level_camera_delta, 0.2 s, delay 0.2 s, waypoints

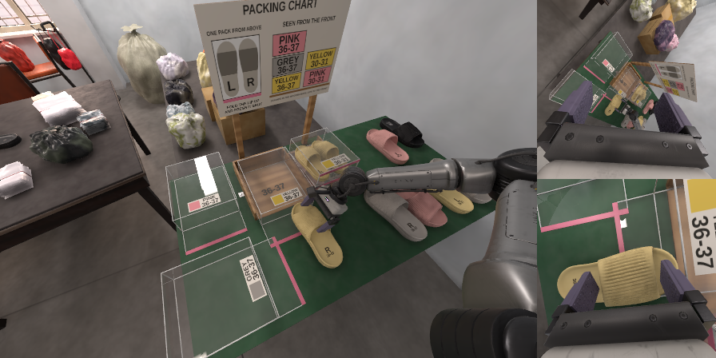R 154 577 295, -53 82 -23, -40 0 92, 94. L -339 6 105, -6 76 64, 45 -56 70, 94. Base. Head -36 52. Camera 660, 0 79 62, 100 0 0

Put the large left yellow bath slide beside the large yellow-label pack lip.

R507470499500500500500 L500500500499501500500 B500501500 E500501
